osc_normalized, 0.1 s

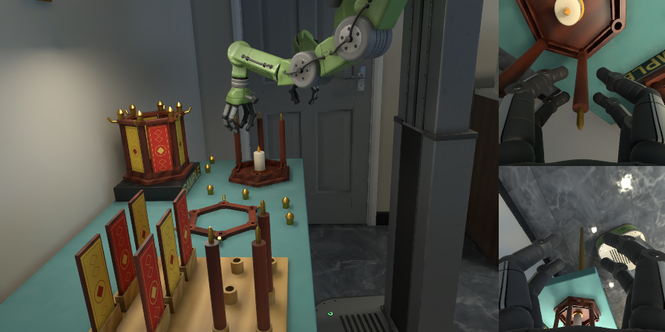R 152 -616 191, 0 0 -100, -90 43 0, 51, tips 18 -33 147, 18 33 147, -18 32 146, -18 -32 146. L 444 -260 167, 9 -15 -98, 79 61 -2, 33, tips 18 25 146, 18 -24 147, -18 -24 147, -18 24 146. Base. Camera 422 1071 455, 0 -95 -31, -100 2 -6

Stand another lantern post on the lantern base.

[0.000, 0.000, 0.000, 0.000, 0.000, 0.000, 0.20, 0.000, 0.000, 0.000, 0.000, 0.000, 0.000, 0.000, 0.000, 0.000, 0.000, 0.000, 0.000, 0.000, 0.000, 0.050, 0.000, 0.000, 0.000, 0.48, 0.000, 0.000, 0.000, 0.000, 0.000, 0.000, 0.000, 0.000, 0.000, 0.000, 0.000, 0.000, 0.000, 0.000, 0.000]
